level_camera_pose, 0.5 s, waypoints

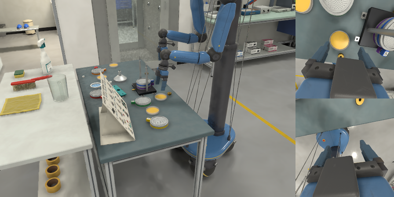R 106 689 1894, 0 100 0, -34 0 94, 93. L 69 736 1523, -16 99 -5, -34 -1 94, 94. Base. Camera 822, -1 48 88, 100 2 0
R526672723500600500466500594093 L517684631484599495466499594094 B500500500

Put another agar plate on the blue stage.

L518690626480598493466500594094
